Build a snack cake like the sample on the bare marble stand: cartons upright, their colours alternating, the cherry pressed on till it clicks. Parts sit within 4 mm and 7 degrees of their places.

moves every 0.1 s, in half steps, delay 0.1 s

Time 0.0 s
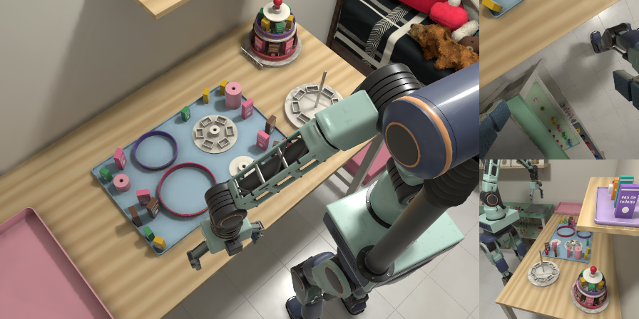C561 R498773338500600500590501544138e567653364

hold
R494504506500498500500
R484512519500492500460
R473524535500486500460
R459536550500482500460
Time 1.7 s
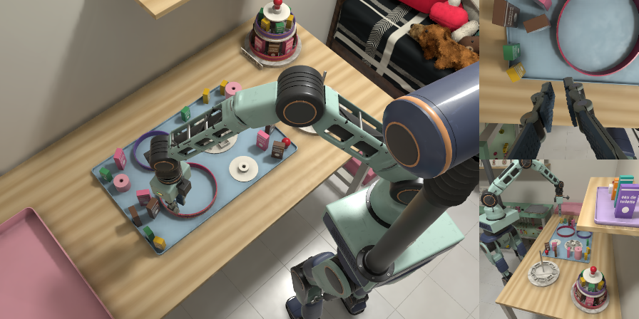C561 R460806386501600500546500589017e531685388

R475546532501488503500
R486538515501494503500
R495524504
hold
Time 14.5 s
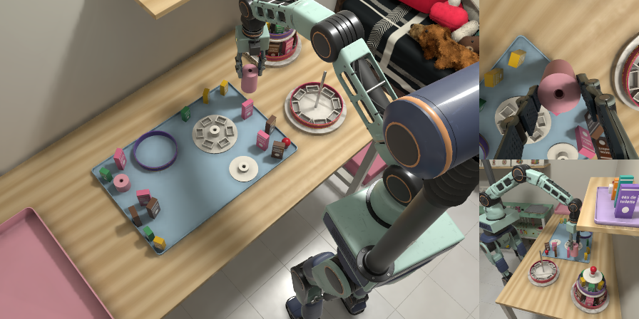C561 R518798505499600501598501517053e561690437

R571430509498504499500
R572428507
R573428501
R571430497498502499500
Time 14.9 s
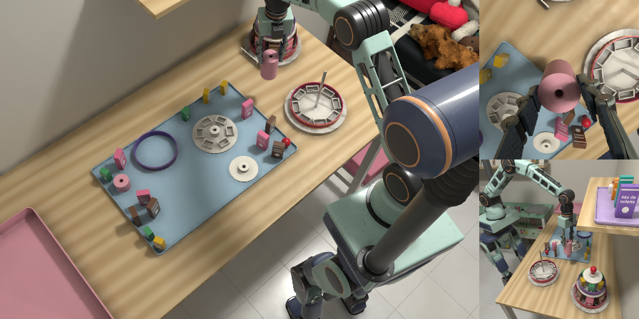C561 R534782506499600501599501516053e571678433

R572430496
R574428492499502497500
R573428487
R570428483500502500500
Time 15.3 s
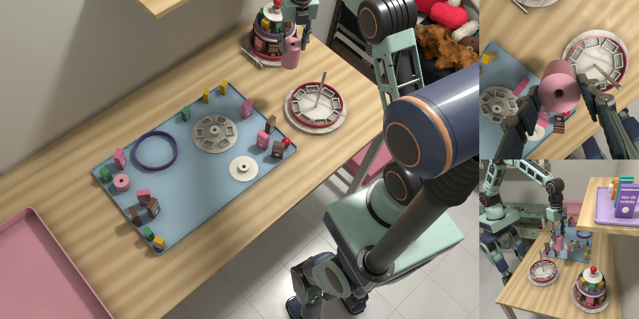C561 R549767504500600501599500514053e580667427

R567438481498504499500
R565450480498504499500
R561474478
R559498474
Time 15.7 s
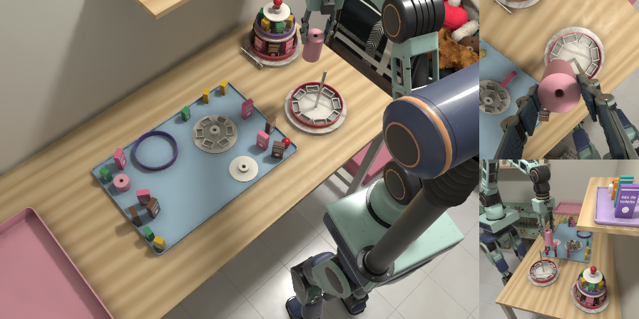C561 R564756499499600501599501512053e588659419

R551524476498502499500
R542542480
R526544487
R511536493
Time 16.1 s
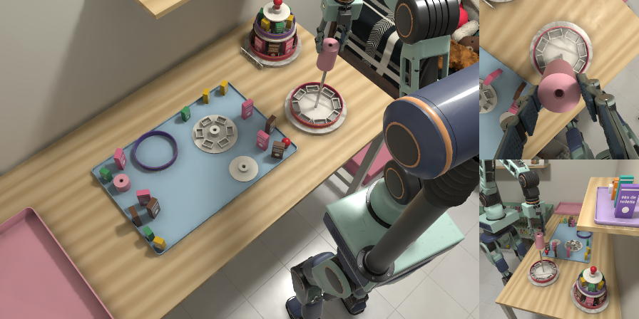C561 R573763495500600500599500511053e591657417

R502520497
R500506500
hold
hold
R499508502
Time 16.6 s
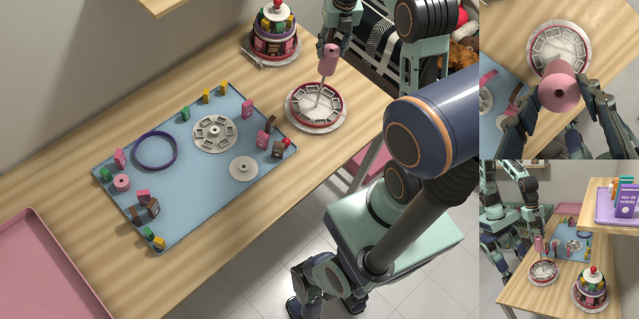C561 R573766495500600500599500511053e591658417

R500516504
R501518503
R500518500
R500524500
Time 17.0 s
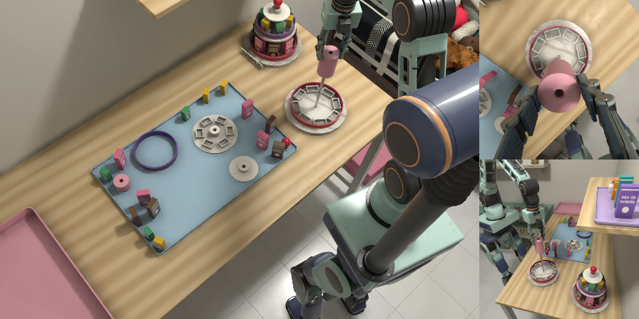C561 R573770495500600500599500511053e590659419

R500534500
R500548500
R500562500
R500578500
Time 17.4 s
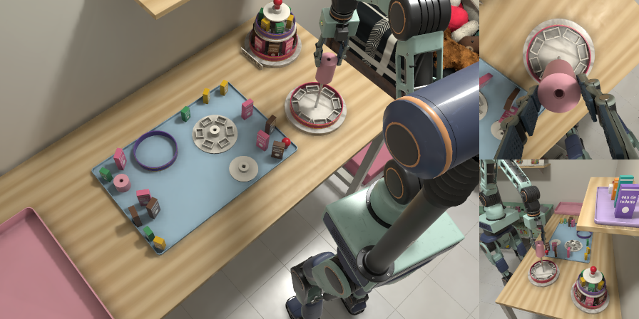C561 R573780495500600500599500511053e589662423

R499592502
R500600500
R500596500
R500586500
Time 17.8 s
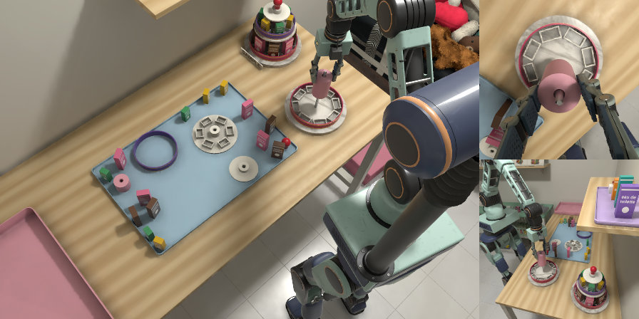C561 R573801495500600499599500511053e586671433

R500580500
R501562503
R502546501
R500526500
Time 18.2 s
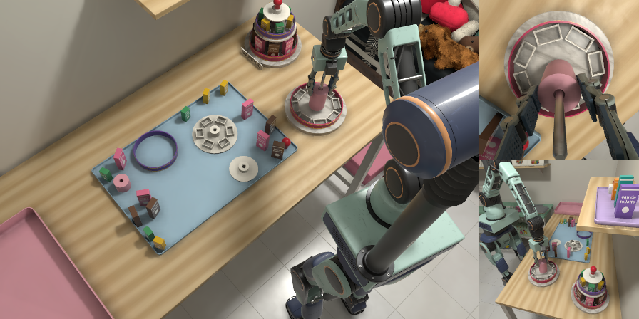C561 R573815495500600500599500511053e585678440

R500514500
R500506500
hold
hold
R500500500500500500512
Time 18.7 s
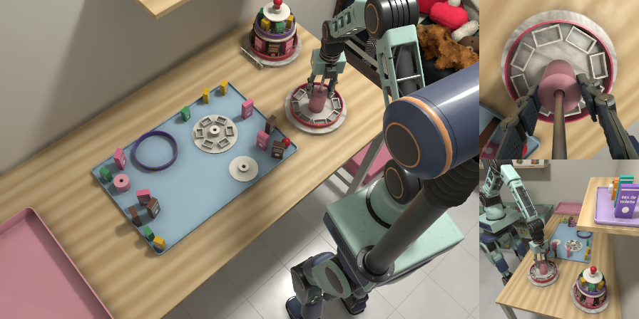C561 R573817495500600500599500511053e585680441

hold
hold
hold
hold
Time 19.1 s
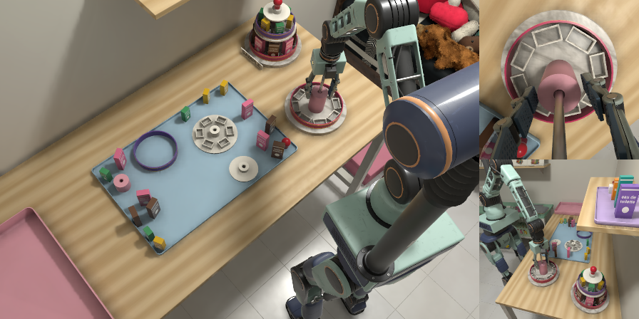C561 R573817495500600500599500511065e585680441

hold
R500482500
R500458500
R500432500
R500412500
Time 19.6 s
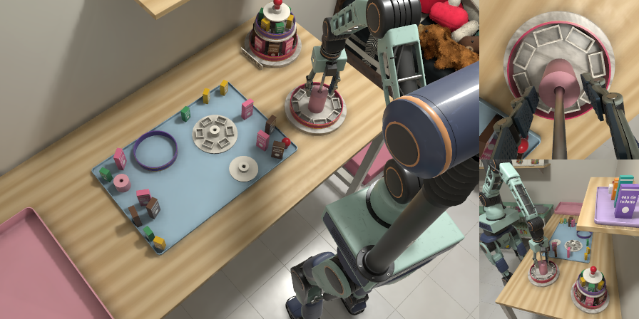C561 R573811495500600500599500511065e586675437

R500400500
R499402497
R489414491500502500500
R477432484
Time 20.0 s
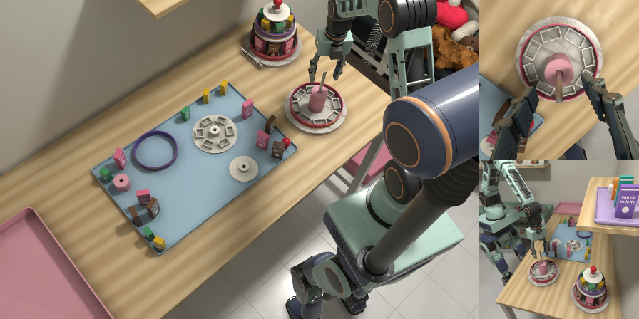C561 R573790495500600501599500511065e588664426

R462454471498504499500
R449474461498506499500
R434494450500508500500
R426510441500510500463
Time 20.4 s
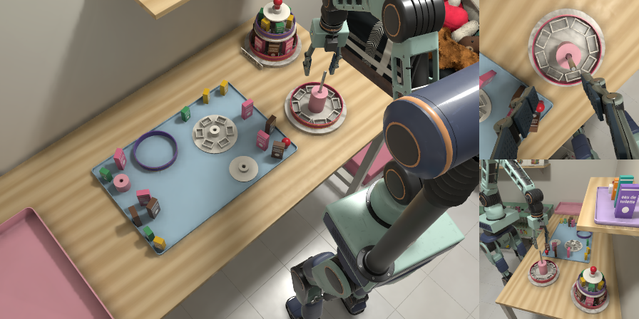C561 R564781488500600500600500508065e584660418

R420516435500510500500
R418518434500510500500
R417518436500510500500
R419516437499510502500
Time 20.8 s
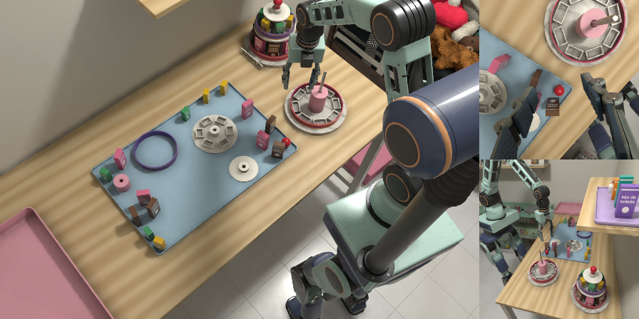C561 R546784474500600501600500500063e577659412

R416516433497510501500
R418518434500510500500
R417518436500508500500
R415516435499508502500
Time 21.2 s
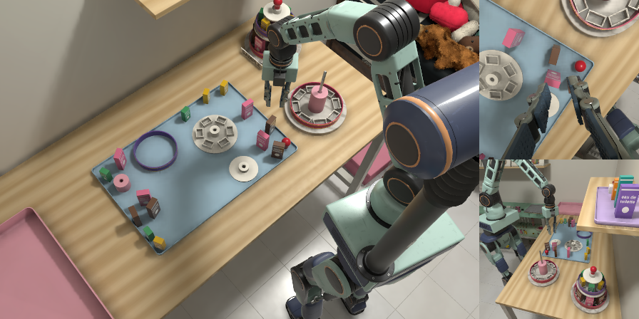C561 R528788459501600501600500492028e568660407

R417516436499510502500
R420518435499510502500
R415516435499510502500
R417516436500510500500
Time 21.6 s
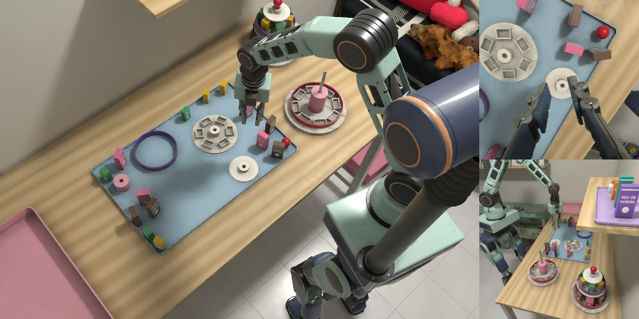C561 R509792445500600500599500485028e558664403

R417516436500510500500
R417518436499510502500
R415518435501510503500
R419516437502508501500
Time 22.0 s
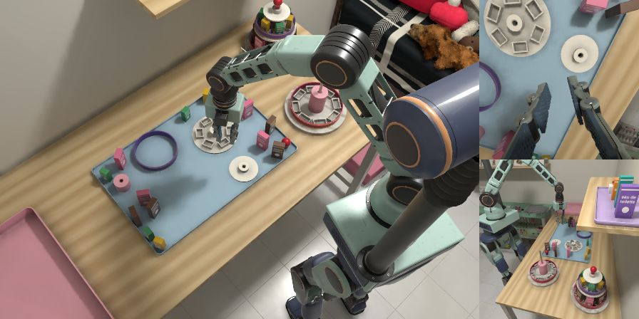C561 R491796431500600500597500477028e547670396

R418516434499508502500
R415516435499510502500
R417516436499510502500
R417516436501510503500
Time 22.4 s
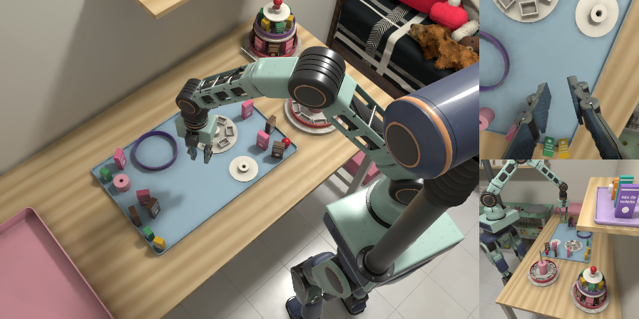C561 R473799417500600500595500470028e537678390

R417518436502510501500
R415518435500510500500
R417518436499510502500
R423520441501508503500
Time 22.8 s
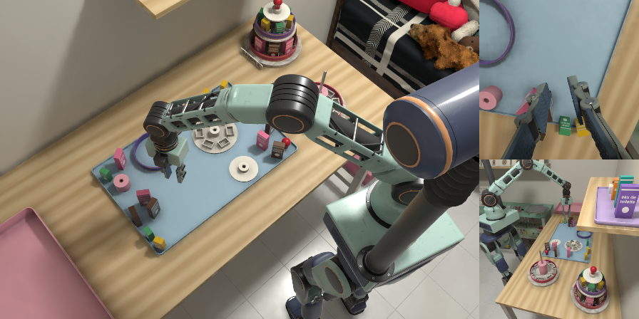C561 R454803402501600500593499463028e527691382

R439530450501506503500
R456542465499506502500
R473544482
R486538492
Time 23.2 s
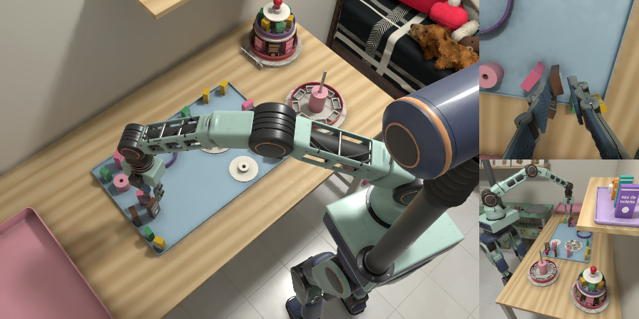C561 R442810393500600500591500458028e520704379

R495520497
hold
hold
hold
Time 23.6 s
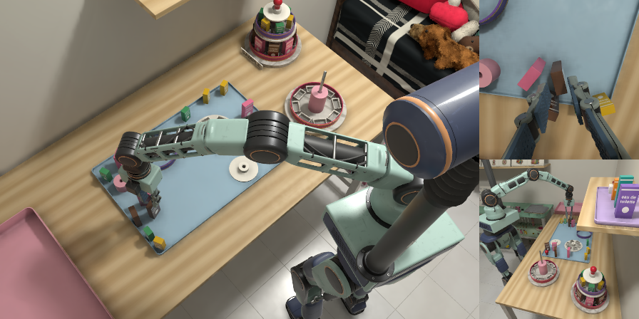C561 R441814392500600500591500458028e519706379

hold
R502510501500504500500
R502520501500508500500
R500534500
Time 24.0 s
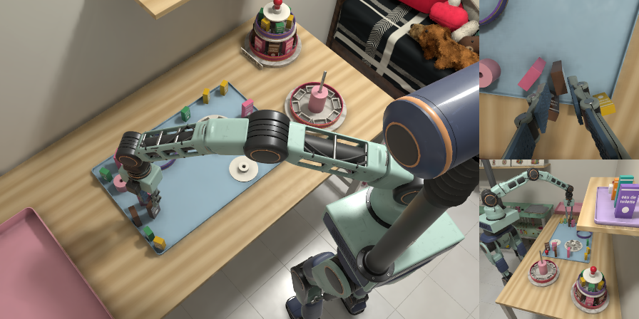C561 R441815392500600500590500456028e519707379

R498540499
R500532500
R499518502
hold
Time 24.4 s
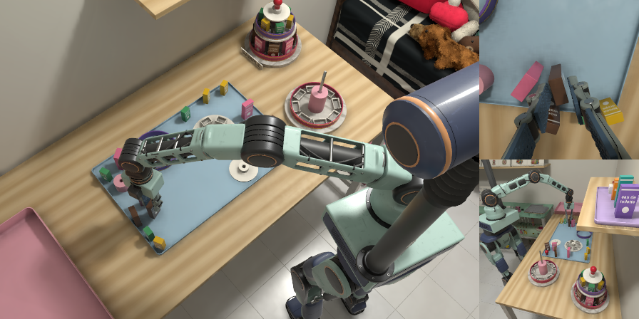C561 R441822392500600500589500455028e518712379

hold
hold
R500500500502500501489
hold
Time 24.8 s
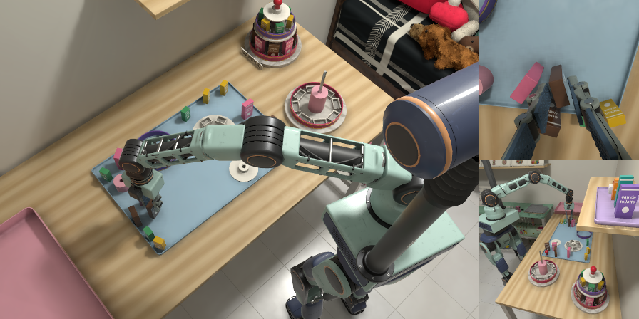C561 R441823392499600500589501455028e518711379

R501500498500500500500
hold
R500500500500500500497
hold
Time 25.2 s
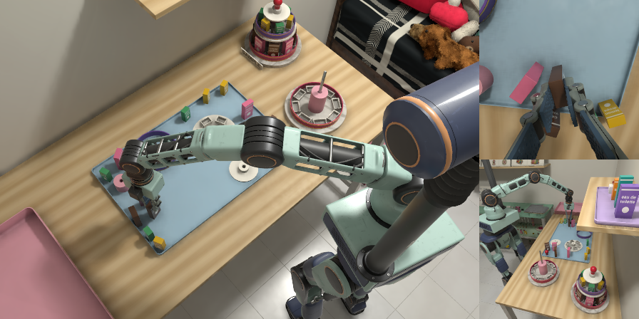C561 R441823392499600500589501455017e518711379

hold
R500500500500500500511
hold
hold
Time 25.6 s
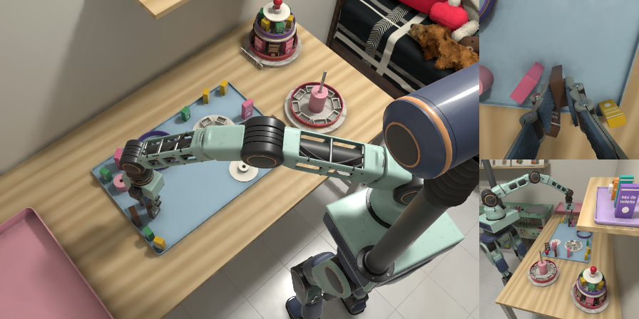C561 R441823392499600500589501455028e518711379

hold
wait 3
R500500500500500500489
hold
hold
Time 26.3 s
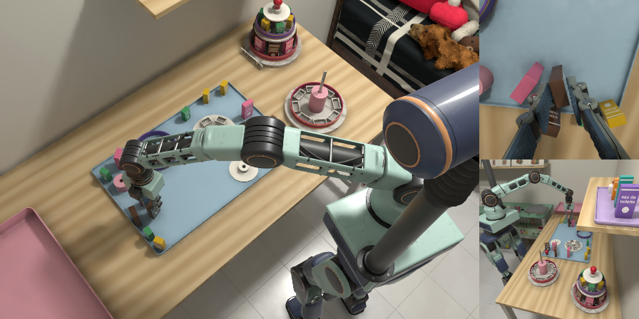C561 R441823392499600500589501455018e518711379

hold
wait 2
R502480501
R504460505
R517446515500498500500
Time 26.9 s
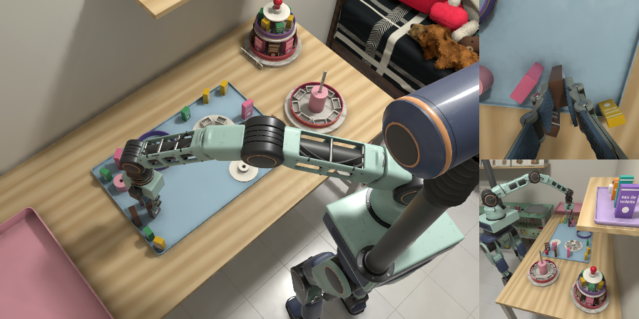C561 R441820392499600500589501455018e519708379

R532448528500496500500
R548458544500492500500e527436529
R564474558499490497500
R574484564499490497500
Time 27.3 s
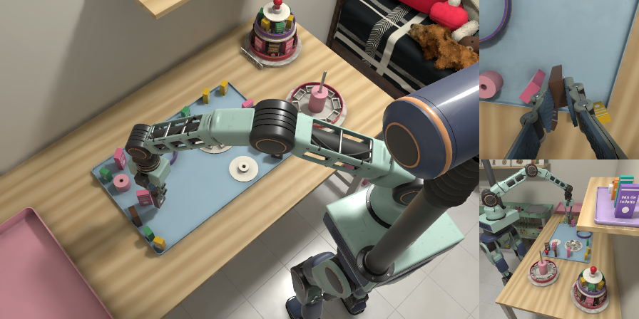C561 R449810400499600500591501459018e525694384

R580486570500488500500
R580484570500488500500
R581484572499488497500
R582486573499488497500
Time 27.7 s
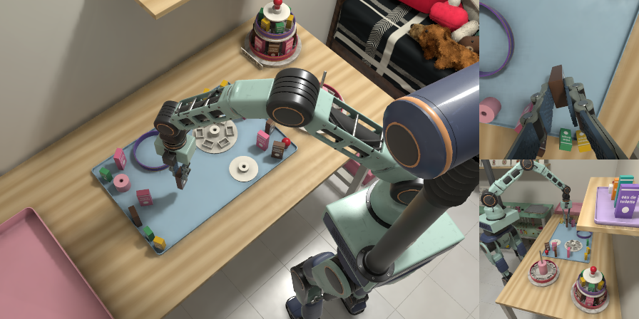C561 R467807415499600500594501467018e534682392

R581486572501488498500
R581486572501488498500
R581486572501488498500
R582486571500490500500
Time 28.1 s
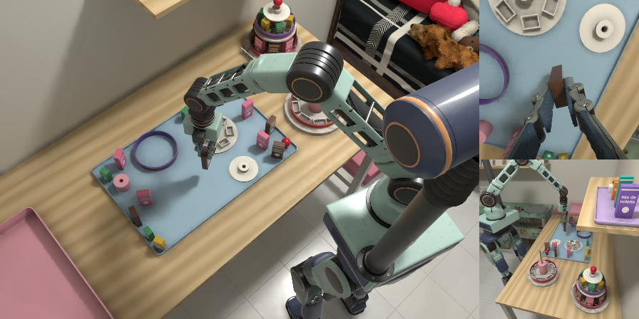C561 R485804431499600500597501476018e544674401

R580486570500490500500
R582486573499488497500
R581486572499488497500
R581488572501488498500
